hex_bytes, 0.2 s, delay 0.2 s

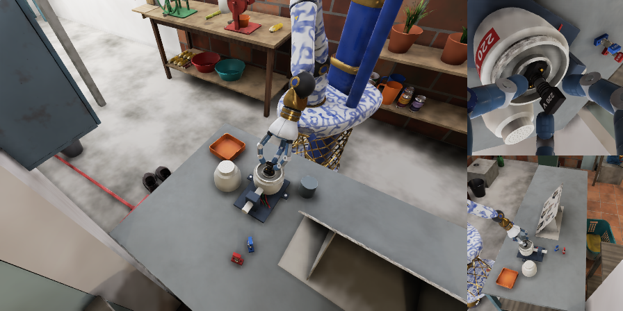R 92 587 471, -34 82 -47, -47 -58 -67, 36, tips 0 -26 146, 23 13 146, -23 13 146. Camera 716, -4 76 65, 100 5 0

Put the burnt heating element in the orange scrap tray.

8007F4812800800800DB780087E80079D7C58008637C5800
